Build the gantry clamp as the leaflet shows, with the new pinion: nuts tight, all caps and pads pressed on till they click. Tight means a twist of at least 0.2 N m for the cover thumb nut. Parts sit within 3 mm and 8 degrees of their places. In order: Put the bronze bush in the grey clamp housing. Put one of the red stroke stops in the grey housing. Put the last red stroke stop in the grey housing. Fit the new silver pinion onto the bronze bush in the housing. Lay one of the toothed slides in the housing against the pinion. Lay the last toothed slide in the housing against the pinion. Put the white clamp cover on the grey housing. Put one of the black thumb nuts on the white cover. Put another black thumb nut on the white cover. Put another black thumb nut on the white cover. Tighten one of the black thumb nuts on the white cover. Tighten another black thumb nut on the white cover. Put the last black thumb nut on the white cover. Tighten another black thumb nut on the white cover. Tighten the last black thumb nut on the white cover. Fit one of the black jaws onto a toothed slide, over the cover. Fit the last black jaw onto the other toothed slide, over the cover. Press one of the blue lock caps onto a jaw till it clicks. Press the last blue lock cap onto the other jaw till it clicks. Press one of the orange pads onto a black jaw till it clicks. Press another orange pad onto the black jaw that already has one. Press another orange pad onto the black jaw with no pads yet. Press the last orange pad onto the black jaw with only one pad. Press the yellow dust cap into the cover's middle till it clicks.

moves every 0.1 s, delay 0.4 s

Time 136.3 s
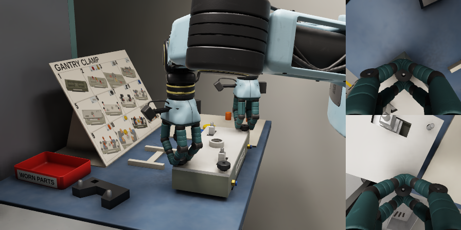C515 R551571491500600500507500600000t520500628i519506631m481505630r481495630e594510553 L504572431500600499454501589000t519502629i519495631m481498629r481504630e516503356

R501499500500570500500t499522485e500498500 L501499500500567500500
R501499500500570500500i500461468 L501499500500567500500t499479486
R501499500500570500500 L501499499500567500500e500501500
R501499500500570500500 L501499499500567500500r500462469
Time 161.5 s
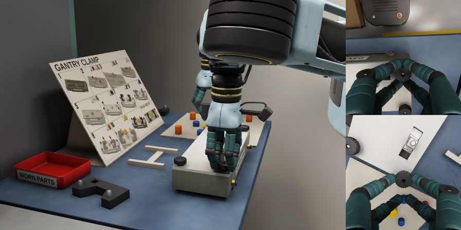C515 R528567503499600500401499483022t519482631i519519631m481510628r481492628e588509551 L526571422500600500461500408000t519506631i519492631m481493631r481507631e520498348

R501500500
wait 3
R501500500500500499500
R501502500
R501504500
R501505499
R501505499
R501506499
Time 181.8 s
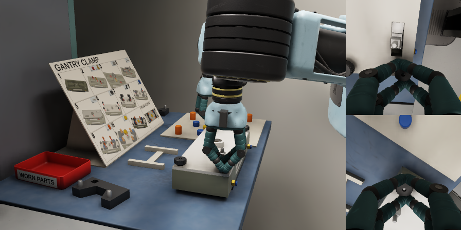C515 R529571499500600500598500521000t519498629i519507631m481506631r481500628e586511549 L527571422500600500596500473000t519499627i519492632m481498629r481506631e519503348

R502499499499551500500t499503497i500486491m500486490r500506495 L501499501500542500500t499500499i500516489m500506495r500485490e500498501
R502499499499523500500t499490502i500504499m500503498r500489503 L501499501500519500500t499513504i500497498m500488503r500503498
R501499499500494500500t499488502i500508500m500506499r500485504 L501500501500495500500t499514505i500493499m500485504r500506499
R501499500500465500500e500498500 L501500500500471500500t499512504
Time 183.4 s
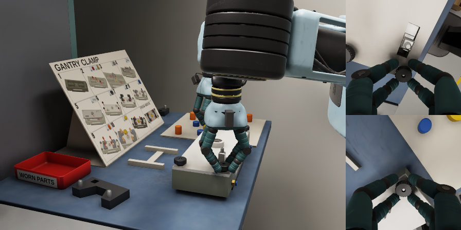C515 R529571499500600500584500554014t519485632i519515631m481514631r481485631e586511550 L526572423500600500600500502013t519515631i519485631m481485631r481515631e519503348

R501500500500426500500 L501499500500439500500
R501500500500426500500 L501499500500439500500
R502499500500426500500 L501499500500439500500e500498502
R501499500500425500500 L501500499500439500500
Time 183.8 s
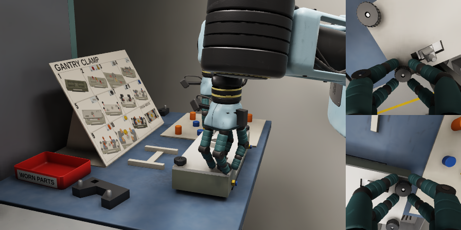C515 R529571499500600500499500600014t519485632i519515631m481514631r481485631e586512549 L526572423500600500566500575013t519515631i519485631m481485631r481515631e520503348

R501499500500425500500t500505500i500496500m500497500r500504500 L501500500500439500500t500496500i500504500m500504500r500496500
R501500500500426500500t500506500i500495500m500495500r500505500e500499499 L501500500500439500500t500495500i500505500m500505500r500495500e500497502
R501500499500427500500t500506499i500495500r500505500 L501500500500440500500t500495500i500505500m500505500r500495500
R501499500500436500500t500506499i500495500m500495500r500505500 L501499500500447500500t500495500i500505500m500505500r500494500
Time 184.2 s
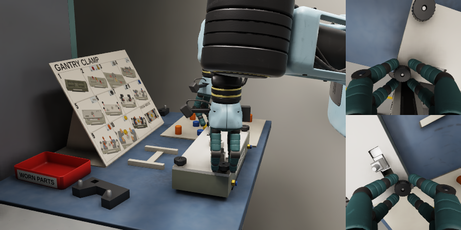C515 R529571499500600500429500571014t519485632i519515631m481514631r481485631e586512550 L526572423500600500508500600013t519515631i519485631m481485631r481515631e520502348

R501499500500448500500t500504500i500495500m500495500r500505500 L501499500500458500500t500495500i500505500m500505500r500495500
R501499500500467500500t500499500i500495500m500495500r500505500 L502499500499473500500t500495500i500505500m500505500r500495500
R501500500500483500500t500502499i500496498m500496498r500505498 Lt500497498i500504498m500505498r500496498
Rt500514493i500480489m500481489r500521489 L502499501500495500500t500487493i500519489m500520489r500480489
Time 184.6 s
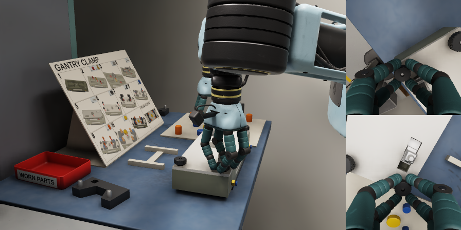C515 R529571499500600500402500479004t519491631i519511631m481510631r481490631e586512550 L526572423500600500433500575003t519510631i519490631m481489631r481510631e520501348

Rt500521488i500470480m500471480r500531479 Lt500478485i500532476m500533476r500467476
Rm500472482 Lt500473482i500538469m500538469r500462469
Rm500475484r500526482 Li500537470m500537470
R501499500500505500500i500474483 L501499500500504501500r500464470
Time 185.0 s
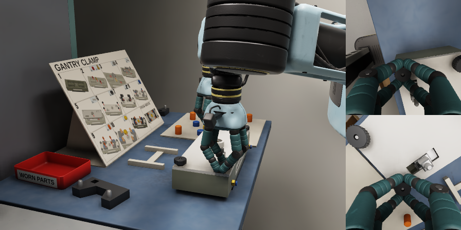C515 R529571499500600500416500445000t519493631i519508631m481507631r481492632e586512550 L526572422500600500414500551000t519507632i519493631m481492632r481507632e520501348

R502499501500517500500t499516491 L501499500500514501500
R502499501500532500500 L501498500500527501500t500476484i500535472m500535472r500466472e500499501
R502499501500550500500 L501498500500542500500t499483490i500527481m500527481r500474481
R502499500500564500500t499518489i500471479m500473480r500529479e499497499 L501498500500552500500
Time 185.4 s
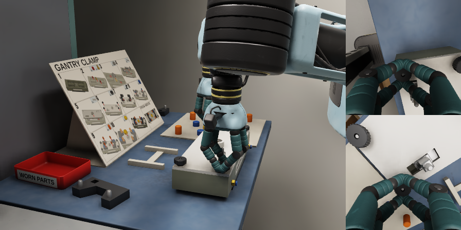C515 R529572499500600500417500444000t520497629i519504630m481502629r481496630e586512550 L526572423500600500413500550000t519504630i519495630m481494630r481504630e520501348

R501500500500571500500t499521487i500467475m500469476r500532475 L501499500500558500500t499481488i500531477m500530477r500471478e500500501
R501500500500574500500t499523484i500464470m500467471r500535471 L501499500500560501500t499479486i500535472m500533474r500468474
R501499500500574500500m500466472 L501499500500561501500t499478485i500537470m500535472r500467472
R501499500500574500500m500467472 L501499499500562500500
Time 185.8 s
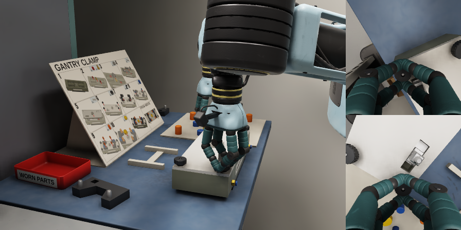C515 R529571499500600500401500483000t520498629i519504630m481503629r481496630e586512550 L526572423500600500436500577000t519502628i519495630m481496630r481502629e520501348

R501500500500574500500 L501499499499561500500i500537469m500535471r500467472e500500500
R501500500500575500500e500499500 L500499499499561500500
R501500500500575500500 L500499499500561500500
R501499500500575500500t499521486 L500499499500561500500
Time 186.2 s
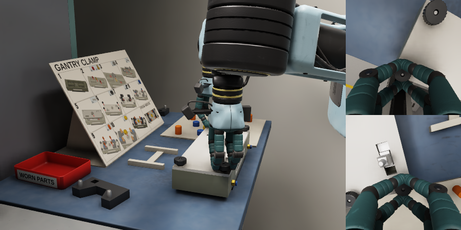C515 R529571499500600500417500556000t520498629i519505631m481502629r481496630e586511550 L527572423499600500493500600000t519501628i519495631m481496630r481502629e520502348

R501500500500574500500r500536469 L500499500500561500500
R501500500500574500500r500537469e498497498 L500499500500561500500
R500500500500574500500t498521486m500469474 L499499500500561500500
R500500500500575500500i500462468 L499499500500561500500e500501500
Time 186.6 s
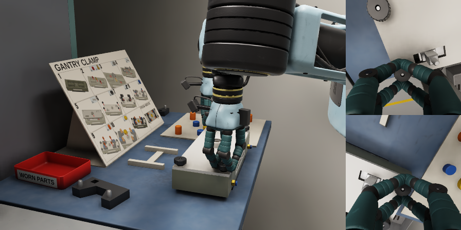C515 R529572499500600499502501600000t520499628i519505631m481501629r481495631e586511550 L527572423500600500568500573000t519501628i519493631m481495630r481502629e520502348

R500500500500575500500 L499499500499561500500
R500500500500574500500r500538468 L500499501499561500500
R500500500500574500500 L500499501499561500500
R500500501500574500500m500470475 L500499501500561500500m500536470e500500500
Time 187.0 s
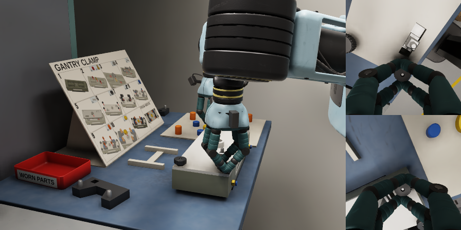C515 R529572499500600500579500561000t520499628i519507632m481500628r481494631e586511550 L527572422500600500600500509000t519501628i519493632m481495630r481502629e520503348

R500499501500575500500 L500499501500561500500
R500499501500570500500t499519487i500463470m500472477r500538469e500497500 L500499501500558500500t499481487i500538470m500534473r500468474
R501500501500559500500t499509494i500475483m500484489r500526482 L500499501500548500500t499491494i500525483m500522485r500480487
R501500501499538500500t499494501i500495495m500504500r500505495 L500499502500531500500t499506501i500504496m500502497r500501499
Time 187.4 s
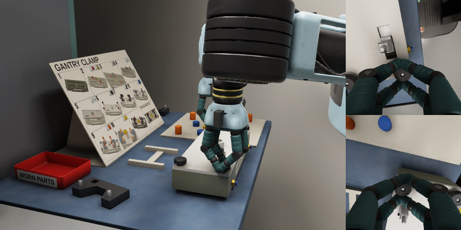C515 R529572499500600500597500477000t520499628i519507632m481500627r481493632e586511550 L527572422500600500580500440000t519501628i519493632m481496630r481502629e519504348

R501499501499508500500t499486504i500507500m500514504r500494499 L501499501500507500500t499513503i500493499m500491500r500512502
R501499501500479500500i500507500r500494500 L501499501500483500500m500490501e500496502
R501499500500453500500m500511503r500494500 L501498500500461500500t499512503i500489502m500488502r500512502
R502500499501437500500i500504500m500509502 L501499499500448500500t500508501m500494501r500509501
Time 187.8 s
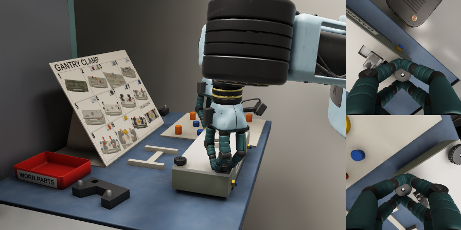C515 R529572499500600500553501415000t520499628i519508632m481501627r481492632e586510550 L527572422500600500528500404000t519501627i519494631m481495630r481502629e520504347

R502500499500429500500t500499500m500505501 L502499499500442500500t500502501i500498501m500498501r500503501
R501500500500426500500i500501500m500501500e500499500 L501500500500440500500t500499500r500499500
R501499500500426500500m500499500 L501500500500439500500t500497500i500501500m500501500r500498500e500496501
R501499500500426501500 L501500500500439501500
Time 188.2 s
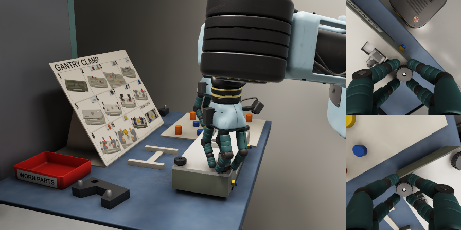C515 R529572499500600500574500432012t519486631i519514631m481513631r481486631e586510550 L526572423500600500548500413013t518515631i519486631m481486631r481514631e520504348

R501499499500426501500 L501499499501439501500
R501500500500425501500 L501499499501439501500
R501500500501425500500 L501499500501439500500
R501499500501426500500 L501500500500439500500e499498502
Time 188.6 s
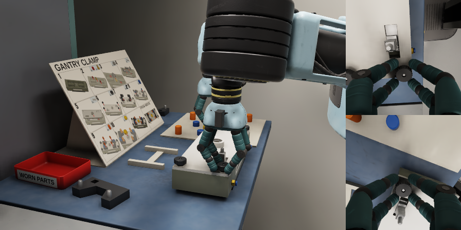C515 R529572499500600500599500513014t519485631i519515631m481515631r481485631e586511550 L526572423500600500594500466014t518515631i519485631m481485631r481515631e520504348

R501499500500426500500 L501500500500439500500
R501499500500426500500 L501500500500439500500
R501500500500426500500e500499500 L501499500500439500500e500496501
R501500499500426500500 L501499499500439500500
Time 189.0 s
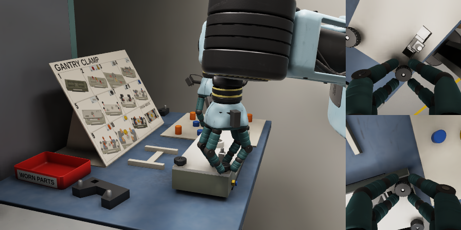C515 R529572499500600500552500585014t519485631i519515631m481515631r481485631e586511550 L526572423500600500593500538013t518515631i519485631m481485631r481515631e520503348

R501499499500426500500 L501499499500439500500
R501499500500426500500 L501500500500439501500
R501499500500426500500 L501500500500439501500
R501500500500425500500t500506500i500495500m500495500r500504500e500499500 L501500500500439501500t500495500i500506500m500505500r500495500e499498501
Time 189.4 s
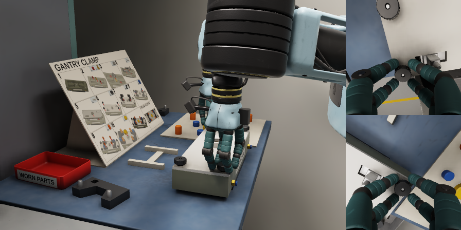C515 R529572499500600500467500594014t519485631i519515631m481515631r481485631e586512550 L526572423500600500544500590013t518514631i519485631m481485631r481515631e520502348

R501500500500425500500 L501500500501439500500
R501500500500430500500t500506500i500495500m500495500r500504500 L501499500501443500500t500495500m500505500r500495500
R501500500500442500500t500504500i500495500m500495500r500504500 L501500500500452500500t500495500i500506500m500505500r500495500e500496501
R501499500500458500500t500499500i500495500m500495500r500504500 L501499500500465500500t500495500i500506500m500505500r500495500
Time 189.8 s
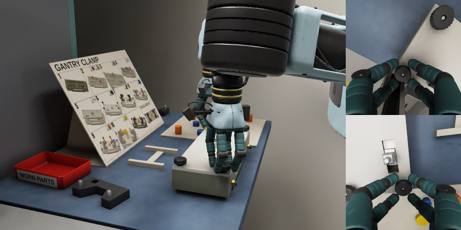C515 R529572499500600500406500534013t519485631i519515631m481515631r481485631e586512550 L526572423499600500472500596013t518514631i519485631m481485631r481515631e520502348

R501499500500476500500t500498500i500499500m500495500r500504500 L501499500500480500500t500495500m500505500r500495500
Rm500496500r500505500 Lt500492496i500512494m500512494r500489494
Rt500503499i500495498m500496498r500503499 Lt500482489i500526482m500527483r500475483
Rt500514493i500479489m500481489r500518490 Lt500477484i500534474m500534474r500467475
